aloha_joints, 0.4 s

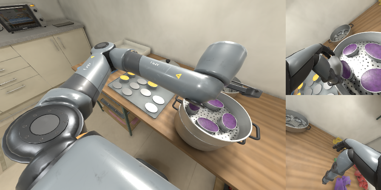R joints 80 138 -63 116 -76 71 -152, 399 -442 309, 1 0 -100, 90 -43 1, 96, tips 17 -13 122, 29 106 123, 6 107 125, -18 107 121. L joints 82 45 -63 132 57 -100 93, 463 -36 200, 3 0 -100, -100 8 -3, 78, tips 16 1 123, 28 -93 125, 6 -94 124, -13 -42 57. Torso joints 570. Base. Camera 118 38 501, 57 32 -76, 49 -87 0
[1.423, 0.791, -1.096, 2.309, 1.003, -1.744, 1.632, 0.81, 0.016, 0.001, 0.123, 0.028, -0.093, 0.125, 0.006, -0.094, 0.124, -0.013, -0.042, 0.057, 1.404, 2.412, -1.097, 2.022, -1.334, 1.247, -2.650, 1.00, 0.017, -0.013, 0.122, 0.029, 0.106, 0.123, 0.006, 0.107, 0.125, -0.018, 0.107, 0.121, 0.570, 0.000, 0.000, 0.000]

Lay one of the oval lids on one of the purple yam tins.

[1.430, 0.766, -1.102, 2.305, 0.995, -1.734, 1.622, 0.66, 0.017, -0.010, 0.124, 0.028, -0.088, 0.125, 0.006, -0.088, 0.124, -0.013, -0.041, 0.058, 1.404, 2.413, -1.098, 2.022, -1.334, 1.246, -2.651, 1.00, 0.017, -0.013, 0.122, 0.029, 0.106, 0.124, 0.006, 0.107, 0.125, -0.018, 0.107, 0.121, 0.570, 0.000, 0.000, 0.000]
